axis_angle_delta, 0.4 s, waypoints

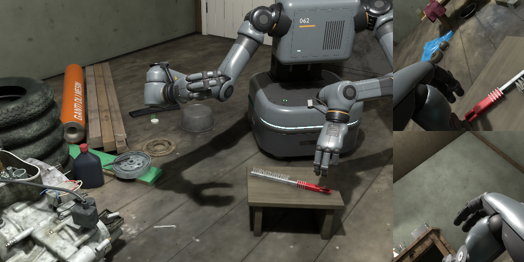R 550 -430 517, 6 99 14, 91 -11 40, 50, tips 17 13 123, 27 80 124, 6 80 124, -13 40 66. L 582 -122 233, 3 4 -100, -86 51 -1, 41, tips 17 -18 124, 26 -76 125, 6 -75 125, -13 -40 63. Camera 1439 -525 859, -87 3 -49, 6 100 -4

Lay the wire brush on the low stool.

right position: 0.0 0.0 0.0; thumb: 0.0 0.0 0.0; index: 0.0 0.0 0.0; middle: 0.0 0.0 0.0; ring: 0.0 0.1 -0.1
left position: -1.7 6.2 5.1; rotation: 0.69 0.71 -0.13 0.3; gripper: 4.2; thumb: 0.0 0.1 0.0; index: 0.0 0.1 0.0; middle: 0.0 0.0 0.0; ring: 0.0 0.0 0.3
